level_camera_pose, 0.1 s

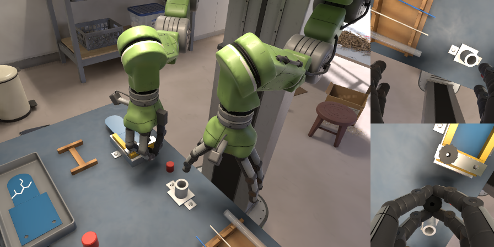R -69 465 471, 0 100 0, 46 0 89, 0, tips 19 -5 146, 18 7 147, -18 6 145, -18 -6 146. L 100 434 375, 0 100 0, -88 0 48, 126, tips 18 74 147, 18 -74 147, -18 -74 147, -18 74 147. Base. Camera 1377, 3 62 78, 100 -5 0
R483616368500600500546500589000t500500500i500500500m500500500r500500500 L525609344500600500412500548126t500500500i500500500m500500500r500500500 B500500500

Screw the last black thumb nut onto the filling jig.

R483616373500600500497500600000t499508496i500485493m500489495r500511495 L525608344500600500412500548126
